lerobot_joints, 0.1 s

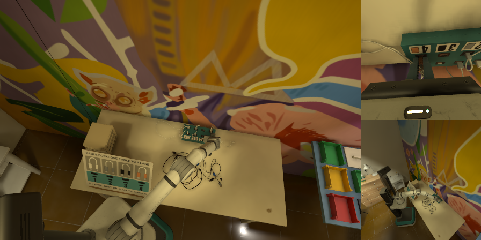R joints 5 69 62 46 27 -73, 861 -4 798, 51 28 -82, -50 87 -1, 10. Torso joints 511. Base. Camera 173 -166 2194, 41 26 -87, 62 -78 6
{"j1.pos": 5.5, "j2.pos": 68.7, "j3.pos": 61.8, "j4.pos": 45.8, "j5.pos": 26.8, "j6.pos": -73.1, "grip.pos": 9, "t1.pos": 510.8, "forward.pos": 0.0, "left.pos": 0.0, "turn_left.pos": 0.0}

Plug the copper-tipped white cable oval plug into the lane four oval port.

{"j1.pos": 5.4, "j2.pos": 69.8, "j3.pos": 60.8, "j4.pos": 44.9, "j5.pos": 27.0, "j6.pos": -72.2, "grip.pos": 0, "t1.pos": 510.4, "forward.pos": 0.1, "left.pos": 0.0, "turn_left.pos": 0.0}
